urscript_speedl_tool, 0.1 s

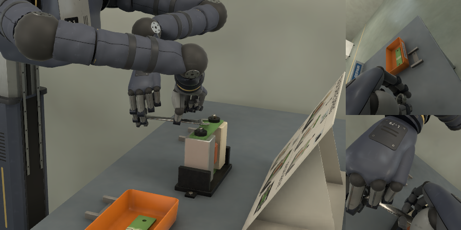R 26 443 1270, -10 99 11, 14 -9 99, 2, tips 18 34 106, 18 57 108, 7 44 65, -10 41 58, -22 41 53. L -61 442 1280, 14 99 -2, 14 0 99, 7, tips 15 -36 125, 24 -58 125, 6 -58 125, -10 -40 66, -22 -39 59. Base. Camera 585, 1 32 95, 100 -3 0

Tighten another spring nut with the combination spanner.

speedl(in_tool([0.056, -0.082, -0.020, 0.00, 0.00, 0.00]), a=5) # right
rq_move(254) # right
set_thumb([0.000, 0.000, 0.000]) # right
set_index([0.000, 0.000, 0.000]) # right
set_middle([0.000, 0.000, 0.000]) # right
set_ring([0.000, 0.000, 0.000]) # right
set_little([0.000, 0.000, 0.000]) # right
speedl(in_tool([0.050, -0.084, -0.028, 0.00, 0.00, 0.00]), a=5) # left
rq_move(237) # left
set_thumb([0.000, 0.000, 0.000]) # left
set_index([0.000, 0.000, 0.000]) # left
set_middle([0.000, 0.000, 0.000]) # left
set_ring([0.000, 0.000, 0.000]) # left
set_little([0.000, 0.000, 0.000]) # left
set_base([0.000, 0.000, 0.00])
